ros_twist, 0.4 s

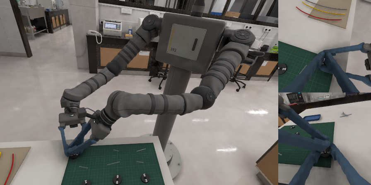R 731 -144 822, 56 76 -33, 80 -60 0, 26. L 735 -137 845, 55 -42 -72, -62 -78 -2, 2. Camera 907 189 1312, -75 -40 -53, -53 84 12

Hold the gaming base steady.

right_twist: {linear: {x: 0.000, y: 0.000, z: 0.000}, angular: {x: 0.00, y: 0.00, z: 0.00}}
right_gripper: {position: 0.024}
left_twist: {linear: {x: 0.000, y: 0.002, z: -0.020}, angular: {x: 0.00, y: 0.00, z: 0.00}}
left_gripper: {position: 0.000}
